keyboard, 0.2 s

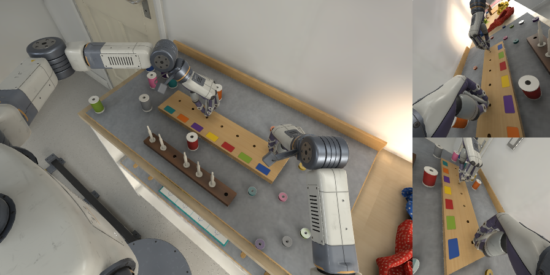R 194 602 362, 0 100 8, -19 -8 98, 1, tips 15 38 125, 24 56 126, 6 53 124, -10 41 60, -21 41 54. L -11 602 526, 9 100 -1, -97 9 24, 2, tips 14 -38 124, 24 -56 126, 7 -55 124, -10 -42 60, -21 -40 55. Camera 672, -1 82 57, 100 2 0

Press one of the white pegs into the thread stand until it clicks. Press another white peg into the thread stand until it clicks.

R> f6 w1 k1 l1 x1 L> d1 f6 i1 j1 x2
